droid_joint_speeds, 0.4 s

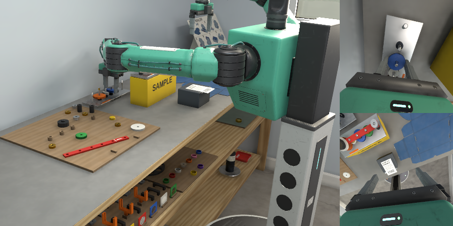R joints 120 34 -91 107 -62 98 -106, 488 -113 1185, 0 0 -100, 0 -100 0, 110. L joints 88 25 -95 62 89 -83 -38, 759 202 901, 3 2 -100, -96 -26 -4, 46. Torso joints 606. Base. Camera -630 1278 1496, 63 -68 -38, -72 -69 3

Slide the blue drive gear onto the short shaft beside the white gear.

[0.00, 0.00, 0.00, 0.01, 0.00, 0.00, 0.00, 0.00, 0.02, 0.00, 0.01, 0.01, 0.00, -0.02, 0.01, 0.67, 0.000, 0.000, 0.000, 0.000]
